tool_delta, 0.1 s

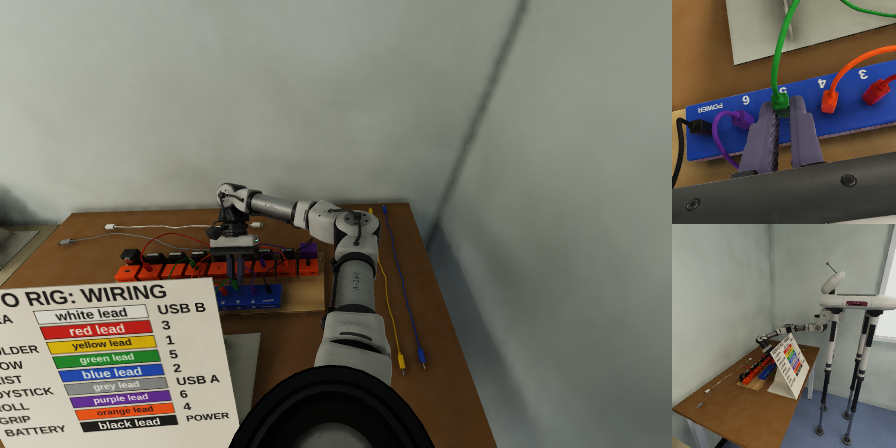R -264 595 362, 2 70 -71, -100 -1 -4, 11. Base. Camera 1480, 0 72 69, 100 0 0

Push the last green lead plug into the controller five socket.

R498499504500500500489 B500500500
